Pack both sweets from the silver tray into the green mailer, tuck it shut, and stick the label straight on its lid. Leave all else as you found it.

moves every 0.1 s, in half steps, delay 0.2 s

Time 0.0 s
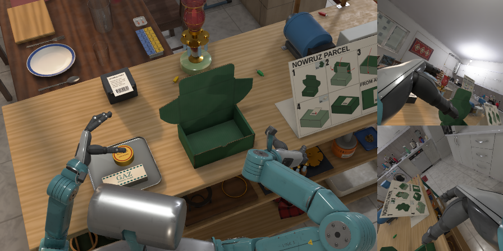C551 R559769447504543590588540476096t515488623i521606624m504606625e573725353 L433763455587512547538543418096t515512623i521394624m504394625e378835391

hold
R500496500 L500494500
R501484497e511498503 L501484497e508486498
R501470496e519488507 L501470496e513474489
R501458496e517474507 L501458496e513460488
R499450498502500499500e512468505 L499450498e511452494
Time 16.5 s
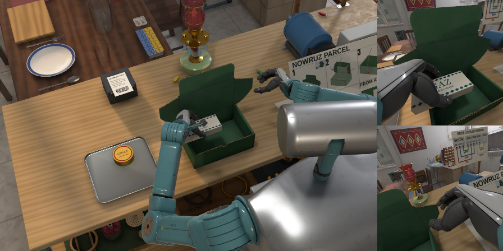C551 R548784520426562526533500594040t515519624i521574626m504574625e645774475 L497806493553582522538500407053t515486625i521419625m504418625e467797393

L548500525
L525500511
L508498504
hold
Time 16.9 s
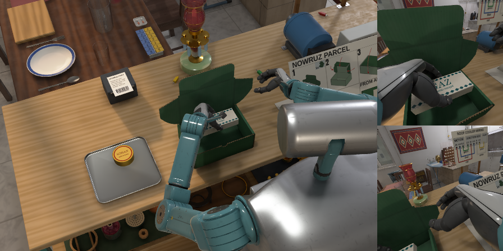C551 R548784520426562526533500594040t515519624i521574626m504574625e645774475 L511807500553582521538500407053t515486625i521419625m504418625e476798402

hold
L497522503
L495546510
L495564510
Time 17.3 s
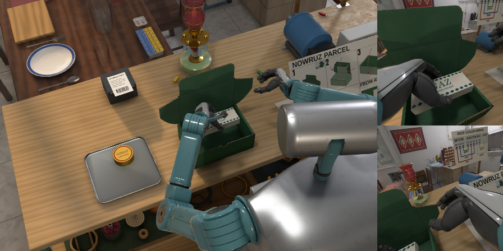C551 R548784520426562526533500594040t515519624i521574626m504574625e645774475 L511807500553582522538500407053t515486625i521419625m504418625e476798403

L496574508
L497578505
L499574504
L499560503
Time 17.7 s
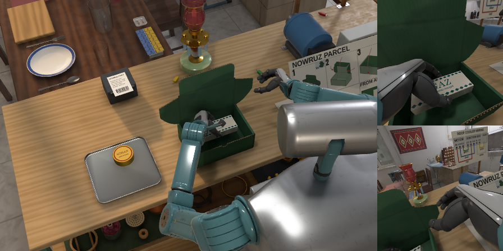C551 R548784520426562526533500594040t515519624i521574626m504574625e645774475 L510819502553582522538500407053t515486625i521419625m504418625e478801400

L498544501
L498528501
L500520500t501484498i500510499m500505499
Lt500495500i500503500m500502500
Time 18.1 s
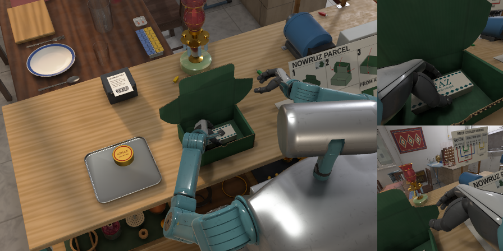C551 R548784520426562526533500594040t515519624i521574626m504574625e645774475 L510834503553582522538500407053t515486625i521419625m504418625e481803398

Lt500501500i500499500m500499500
Lt500501500i500499500m500499500
Lt500501500i500498500m500498500
Lt500502500i500498500m500498500
Lt500506500i500495500m500495500
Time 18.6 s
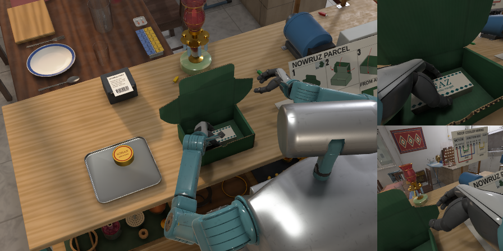C551 R548784520426562526533500594040t515519624i521574626m504574625e645774475 L510836503553582522538500407057t514489625i521417625m504416625e482804398

Li500496500m500496500
L500500500
L500496500t501501500
L501474497
L500446494
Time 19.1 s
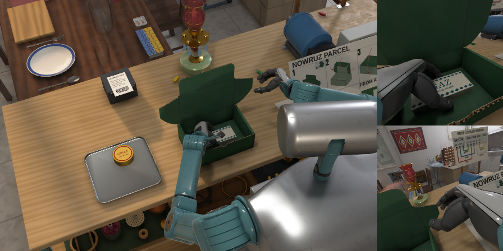C551 R548784520426562526533500594040t515519624i521574626m504574625e645774475 L510835503553582522538500407067t514494625i521413625m504412625e482804398

L495426485
L487416473
L476414459500498500500
L463422449500496500500t500504500i500496500m500497500
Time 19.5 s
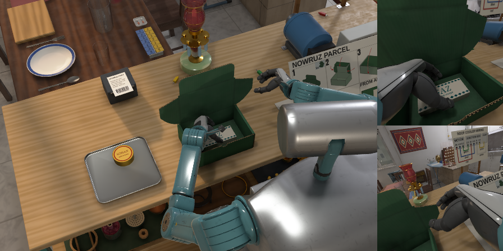C551 R548784520425561526533501594040t515519624i521574626m504574625e645774475 L509823500553582522538500408067t515494625i521412625m504412625e479803398

L439446446500490500500t500509500i500491500m500491500e450488461
L418472448497484499500t500514499i500486500m500486500
L407490452497482499500
L404498455500480500500
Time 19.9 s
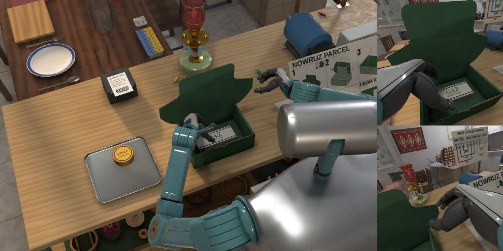C551 R548784520425561526533501594040t515519624i521574626m504574625e645774475 L499809490551582526544501410080t515501625i521405626m504406626e471801392

L402504462500480500500
L400508471500482500500
L397514480500482500500
L396518489500482500500
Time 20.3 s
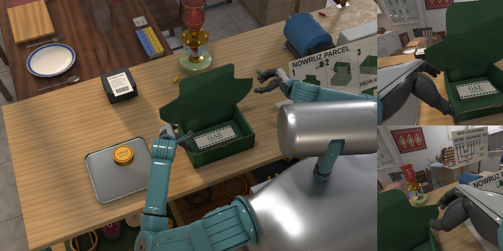C551 R548784520425561526533501594040t515519624i521574626m504574625e645774475 L477808481547582533557500418096t515509624i521397625m504398626e463799379

L396520497500484500500
L398522503500486500500
L397524506500486500500
L397524506499486503500
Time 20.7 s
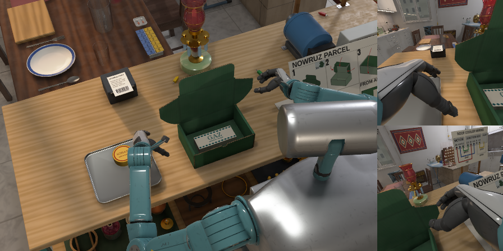C551 R548784520426562526533500594040t515519624i521574626m504574625e645774475 L457812479544582538565500424096t515509624i521397625m504397626e458796373

L398524503499486503500
L401522504501486502500
L420518505500488500500
L444512503500490500500
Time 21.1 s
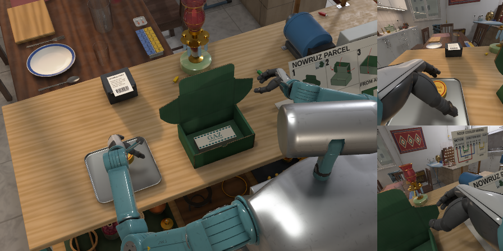C551 R548784520426562526533500594040t515519624i521574626m504574625e645774475 L432818480539582542573500432096t515509624i521397625m504397625e455793375

L471506501
L492502501
hold
hold
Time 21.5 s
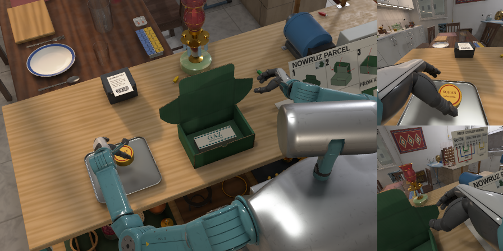C551 R548784520426562526533500594040t515519624i521574626m504574625e645774475 L422820481537582544577500436096t515509624i521397625m504397625e453790379

L502518508
L504534513
L508544518
L508546518
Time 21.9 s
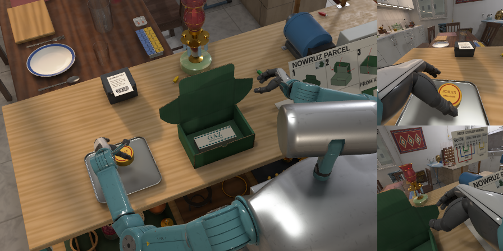C551 R548784520426562526533500594040t515519624i521574626m504574625e645774475 L422821482537582544577500436096t515509624i521397625m504397625e454791379

L505542517
L504536513t500497501i500501500m500502500
L502528508t500495501i501500500m501500500
L501522502t500489502i500504501m500503500
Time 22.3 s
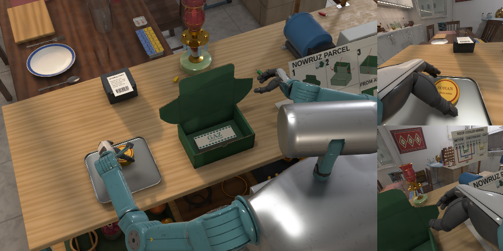C551 R548784520426562526533500594040t515519624i521574626m504574625e645774475 L423832486537582544577500436096t515509624i521398625m504398625e457793384

L500512500t500499500i500502500m501500500
Lt500494501i500506501m500503500
Lt500504499i500500499m500501500
Lt500501499i500500499m500502500
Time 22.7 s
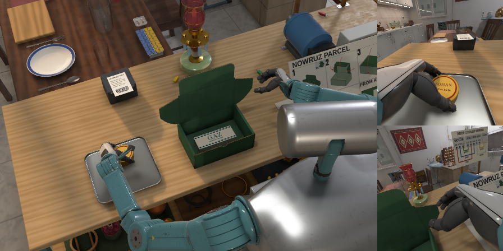C551 R548784520426562526533500594040t515519624i521574626m504574625e645774475 L423836486537582544577500436087t515502625i521401626m504399625e458793385

Lt500504499i500505499m500507500
Li500511500m500512500
Li500511500m500512500
Li500506500m500505500
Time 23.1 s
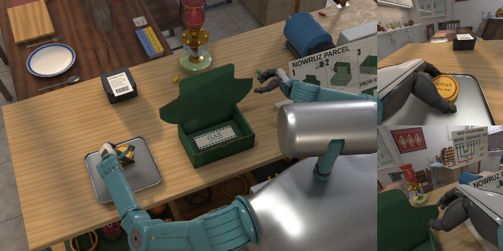C551 R548784520426562526533500594040t515519624i521574626m504574625e645774475 L423836486537582544577500436084t515504624i521406625m504405625e459793385

Lt500497500i500501500m499500500
Lt500489501i500504500m500501499
Lt500482501i500509500m500504499
Lt501479501i500513499m500506499
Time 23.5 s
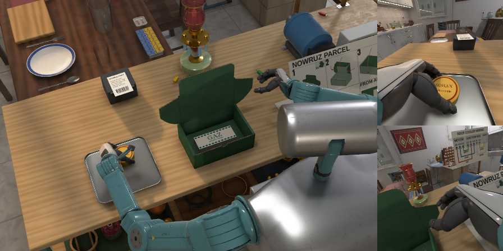C551 R548784520426562526533500594040t515519624i521574626m504574625e645774475 L423836486537582544577500436076t515504624i521413625m504412625e458793385

Li499514500
Lt502480500i499516499m500507499
Lm500507500
hold
L500496500
L502478499
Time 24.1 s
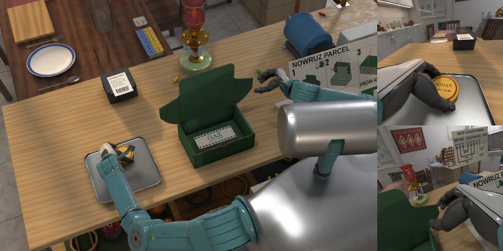C551 R548784520426562526533500594040t515519624i521574626m504574625e645774475 L423836486537582544577500436071t515500625i521414625m504415625e459793385

L505458496
L520446483
L536444468
L552444454
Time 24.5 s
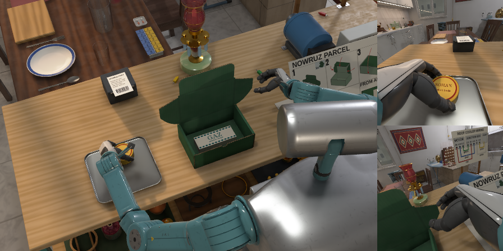C551 R548784520426562526533501594040t515519624i521574626m504574625e645774475 L424831486537582544577500436071t515500624i521414625m504415625e458793384

L565442448
L574446449
L578448456
L588456474
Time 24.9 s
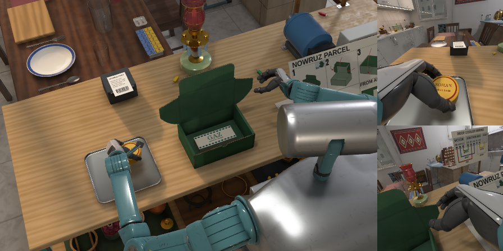C551 R548784520425562526533501594040t515519624i521574626m504574625e645774475 L433820479536582544577500436070t515500624i521414625m504415625e457795371

L597466494
L598478519e522518529
L598488536
L596496545
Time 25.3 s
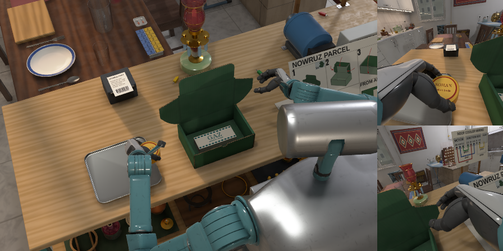C551 R548784520426562526533500594040t515519624i521574626m504574625e645774475 L453809471536582545577500437070t515500624i521414625m504415625e459798366

L593498548
L592498550
L594500550
L594500550
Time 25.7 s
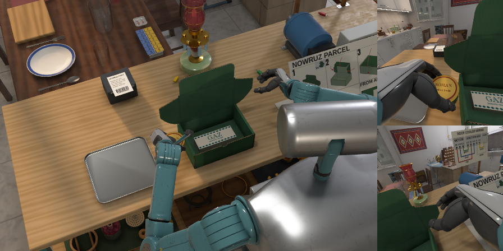C551 R548784520426562526533500594040t515519624i521574626m504574625e645774475 L474808480536582544577500436070t515500624i521414625m504415625e467803378

L594500550
L591498549e549498560
L589498547e525484557
L571498538e507476548
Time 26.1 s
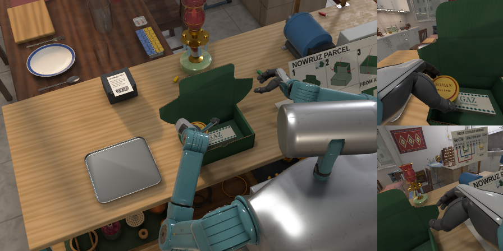C551 R548784520426562526533500594040t515519624i521574626m504574625e645774475 L492808490537582544577500436070t515500624i521414625m504415625e479805392

L548498527e501480535
L525500513e499488517
hold
hold
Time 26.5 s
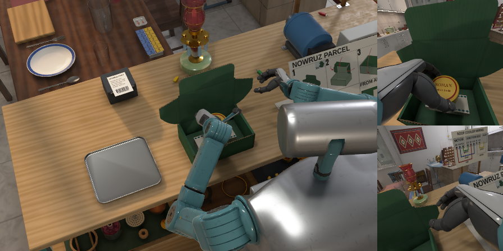C551 R548783520426562526533500594040t515519624i521574626m504574625e645774475 L509808499536582544577500436070t515500624i521414625m504415625e483801403

hold
hold
hold
R495500512 L497512503500508500500
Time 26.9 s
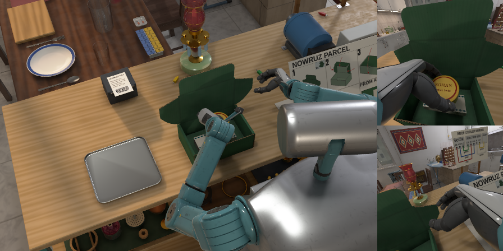C551 R548784520426562526533500594040t515519624i521574626m504574625e645774475 L511808500537582544577500436070t515500624i521414625m504415625e483801403

R488502529 L492528507500516500500
R480504544 L487548511500520500500
R477508552500502500500e470496512 L487562512500518500500
R477522547e471500509 L492566509
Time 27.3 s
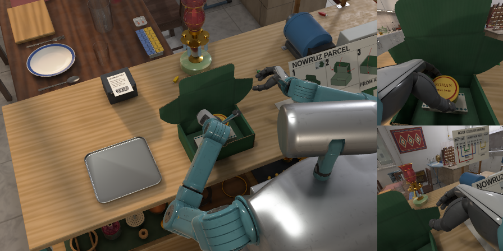C551 R546784524426562526533501594040t515519624i521574626m504574625e644774476 L510812501540582541572500430070t515500624i521414625m504415625e481801402

R480536536 L496560506
R485544519 L497546503
R493546504 L501532502
R495540497 L500526500
